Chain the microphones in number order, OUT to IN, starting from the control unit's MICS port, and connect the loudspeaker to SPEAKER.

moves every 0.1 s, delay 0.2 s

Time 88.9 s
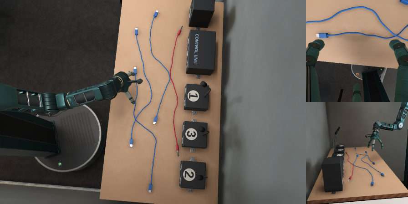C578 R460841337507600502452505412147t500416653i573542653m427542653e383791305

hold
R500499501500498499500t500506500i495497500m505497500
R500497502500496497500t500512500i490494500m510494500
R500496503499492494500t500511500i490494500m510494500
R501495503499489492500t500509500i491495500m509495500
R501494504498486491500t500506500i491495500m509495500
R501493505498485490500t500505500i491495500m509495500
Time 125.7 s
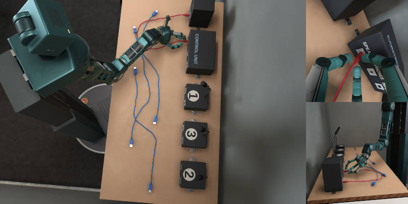C578 R534861412585553499526458413028t500476652i519511652m481511652e442826351

R480486473500514500500
R482493465500518500500
R485498462500520500500
R486501461499520500500
R487501461499520500500
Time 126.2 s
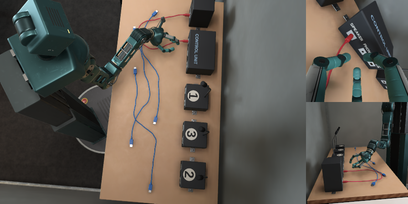C578 R523854400583553482508458410032t500475652i521512653m479512652e435828346

R487501461500520500500
R487500461500520499500
R487500461499519499500
R487501461499519500500
R488501460500520500500
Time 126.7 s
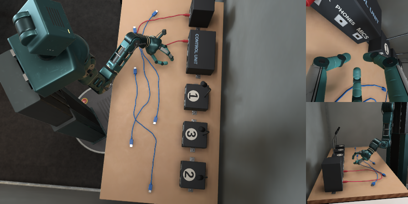C578 R516854379572553455476458413032t500475652i521512653m479512652e430828340

R488501460500520500500
R488500461500519500500
R487500461499519500500
R487501461499520500500
R488501461500520500500
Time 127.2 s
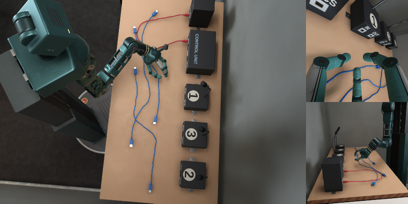C578 R508855358552553433448458426032t500475652i521512653m479512652e426829336

R488501461500519500500
R488500460499519500500
R488501460499519500500
R488501460500519500500
R488501460500519500500
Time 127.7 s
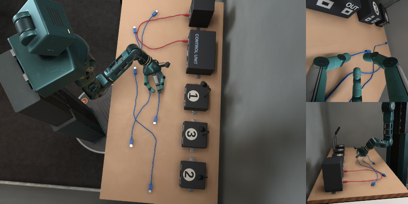C578 R501855337526553419426457448032t500475652i521512653m479512652e423829333

R488501461500519500500
R489502463499518500500
R490502466499517500500
R491501471500513500500
R493501478500509500500
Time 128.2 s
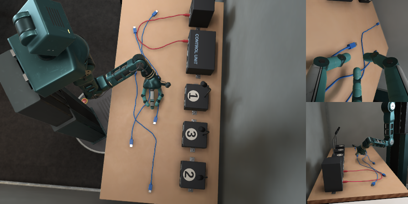C578 R494856317498553415413457476032t500475652i521512653m479512652e421828333

R496501488500505500500
R499500496
hold
hold
R500500500 B499500495
B495500482
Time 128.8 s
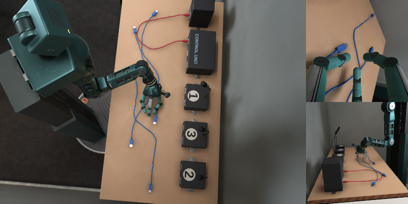C578 R491856309488553416411457486032t500475652i521512653m479512652e421828334

B490500463
R499500499 B486501445
B484501435
R499500498 B483501435
B485501443
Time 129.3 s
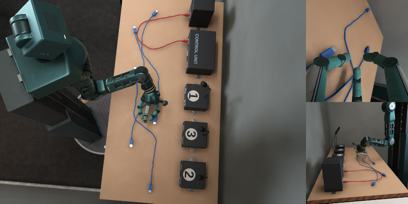C578 R485856298479553418410457496032t500475652i521512653m479512652e418828331

B488501455
R501500502 B493500474
hold
hold
R500501499 B500500500
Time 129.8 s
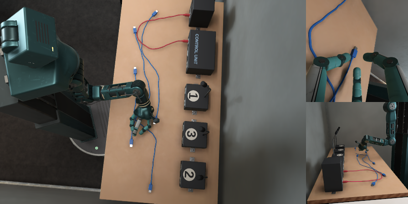C578 R474856284466553422410457510032t500475652i521512653m479512652e413828326

R495504493
R489509486
R485513479
R484516477
R488517481
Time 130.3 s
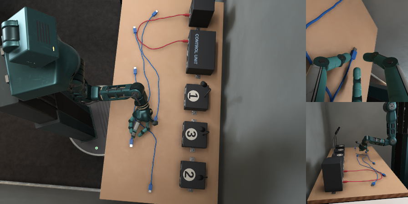C578 R472859280466553422410457510032t500475652i521512653m479512652e411828327

R493517487t500502500i497498499m502499500
R497514493t500508500i492495499m507496500
R499510497t500511500i490494500m510494500
Rt500503499i495497498m505497498
Rt500511493i484491490m516491490
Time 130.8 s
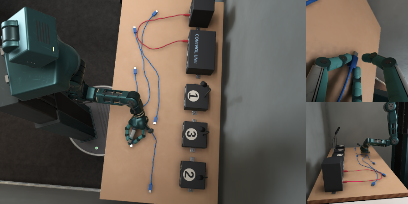C578 R467867273466553422410457510023t500480652i517510652m482510652e406828329

Rt500522486i474485479m528484478
Rt500528482i471483474m534481472
R500501500t500525485i483490486m529483477
Rt500527483i482489485m532481474
Ri483490487
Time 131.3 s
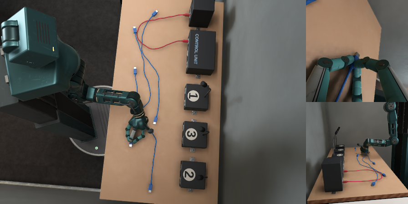C578 R467867272466553422410457510005t500484651i501501643m486508650e405828329

hold
R499500500
R499493500500499500500
R500484500500496500500
R504479499500491500500t500525484i486491488m529482476
R507481498500486500500t500519489i492495494m523485483
R512486495500483500500i493495495m522485484
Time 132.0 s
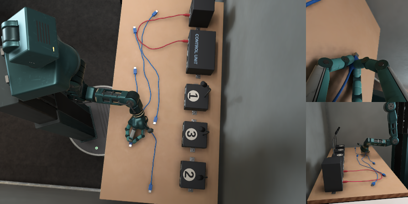C578 R467864272468553421410458508005t500484651i501500643m486508650e404827329

R517489493500481500500i493495495m522485484
R520491492499481500500i493495495m522485484
R520493492499481500500i493495495m522485484
R520495492500481499500i493495495m522485484
R520496491500481499500i493495495m522484484
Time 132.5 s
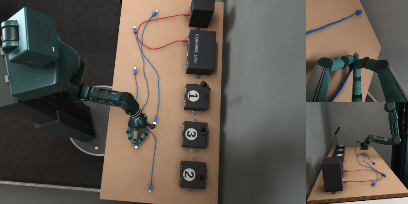C578 R475857270493553415411457481005t500484651i501500643m486508650e400826332

R520496490499480500500i493495495m522484484
R520496488499480500500i493495495m522484484
R519497487499480500500i493495495m522484484
R519498487500480500500i493495495m522484484
R519499487500480500500i493495495m522484484
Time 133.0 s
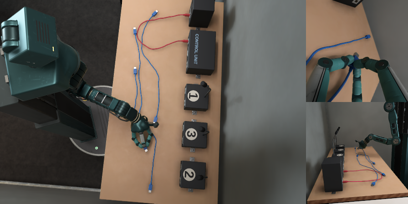C578 R486855265521552417422458453005t500484651i501500643m486508650e402827336

R520499486500480499500i493495495m521483484
R519500486499480499500i493494495m521483484
R519500486499480500500i493494495m521483484
R519500485500480500500i493494495m521483484
R519500484500481500500t499521488i492493494m523482482
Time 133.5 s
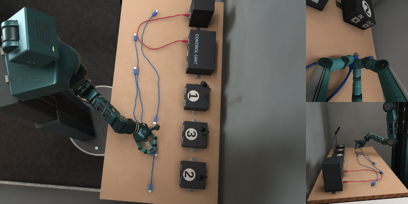C578 R496854258549551429443458430005t500484651i501500643m486508650e413828333

R518500484499481500500t499520489i493494495m522482484
R517501483499480500500t499519489i493494495m521483484
R515502481500480500500i493494495m521482484
R512504480500481500500i494494495m521482484
R507507481500482500500i494494496m521482484
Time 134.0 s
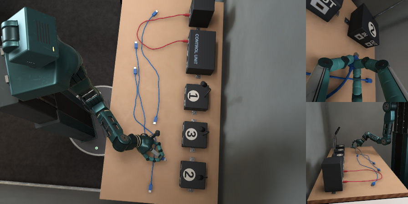C578 R506855250571550450470457415005t500484651i501500643m486508651e424828319

R503510484500484500500i494494496m521482484
R504510490500487500500t499520489i494494496m521482484
R506509496499490501500t499520489i494494496m521482484
R505506499i494494496m521482484
R502502500500498500500i494494496m521482484
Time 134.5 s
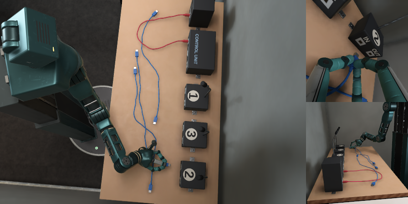C578 R510858242583549473497457410005t500484651i501500644m486508651e432824301

Rt499520488i494494495m521482483
R500500500t499520488i494494495m521481483
Rt499520488i494494496m521481484
R502500500t499520488i495495496m521481484
R510499499500500498500t499520488i495495496m520481484
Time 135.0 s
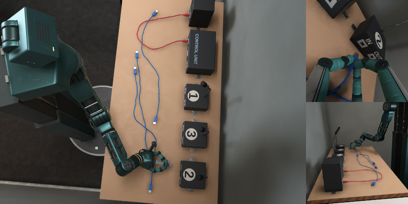C578 R512860242584549477501457410005t500484651i501500644m486508651e433822298

R520499498500500496500t499520488i495495496m520481483
R524499497500500495500t499520488i495495496m520481483
R523499497500500496500t499520488i495495497m520481484
R515501497t499521488i495495497m520481484
R509502497t499521488i495495497m520481484
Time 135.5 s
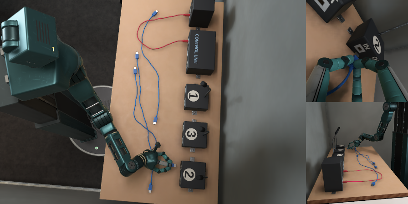C578 R518860241586546477499457410005t500484651i501501643m486508651e436821296

R504503497i495495496m520481483
R504503497t499521487i495495496m520481483
R505502498t499521488i495495497m520481484
R506501500t499521487i496495497m520481483
R506500500t499524485i492493495m524479480
